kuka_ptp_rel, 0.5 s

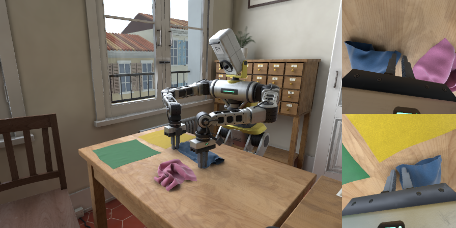R joints 83 21 -92 78 85 -85 -21, 501 -78 757, -1 0 -100, -98 19 1, 16. L joints 81 24 -87 63 83 -86 -61, 562 154 757, 0 0 -100, 98 -19 0, 16. Torso joints 274. Base. Camera 1269 690 1210, -67 -70 -24, -72 69 -1

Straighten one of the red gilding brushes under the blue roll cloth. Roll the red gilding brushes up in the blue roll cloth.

R: PTP_REL {A1 0.70, A2 -2.78, A3 1.19, A4 -9.05, A5 0.73, A6 -1.02, A7 -6.40}
L: PTP_REL {A1 1.05, A2 -4.65, A3 0.82, A4 -9.15, A5 0.24, A6 -0.81, A7 -4.60}
